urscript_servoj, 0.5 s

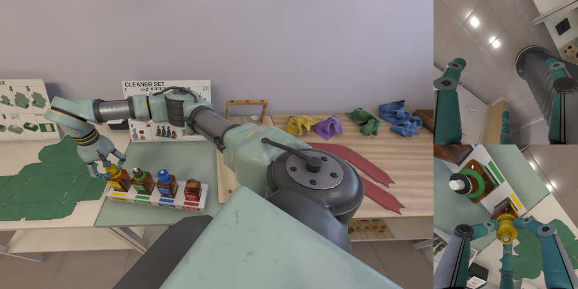R joints 77 21 -77 78 -143 116 143, 576 -106 157, 2 0 -100, 60 80 1, 30, tips 0 -22 146, 21 11 146, -18 15 146. L joints 138 85 -112 124 -126 141 -74, 304 430 348, 0 0 -100, 50 -87 0, 142, tips 0 82 147, 71 -41 147, -71 -41 147. Torso joints 423. Base. Head -52 47. Camera 75 -60 658, 41 -54 -74, -79 -61 0
servoj([1.3503, 0.3621, -1.3503, 1.3582, -2.4930, 2.0246, 2.4954]) # right
rq_move(201) # right
set_thumb([0.000, -0.022, 0.146]) # right
set_index([0.021, 0.011, 0.146]) # right
set_middle([-0.018, 0.015, 0.146]) # right
servoj([2.4173, 1.4863, -1.9493, 2.1661, -2.2019, 2.4684, -1.2832]) # left
rq_move(0) # left
set_thumb([0.000, 0.082, 0.147]) # left
set_index([0.071, -0.041, 0.147]) # left
set_middle([-0.071, -0.041, 0.147]) # left
set_torso([0.423])
set_base([0.000, 0.000, 0.0000])
set_head([-0.9089, 0.8263])

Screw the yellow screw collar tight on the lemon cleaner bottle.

servoj([1.3497, 0.3612, -1.3493, 1.3568, -2.4944, 2.0261, 2.5007]) # right
rq_move(174) # right
set_thumb([0.000, -0.030, 0.146]) # right
set_index([0.027, 0.015, 0.146]) # right
set_middle([-0.027, 0.017, 0.147]) # right
servoj([2.4172, 1.4865, -1.9495, 2.1655, -2.2022, 2.4684, -1.2841]) # left
set_base([0.000, 0.000, 0.0003])
set_head([-0.9067, 0.8261])
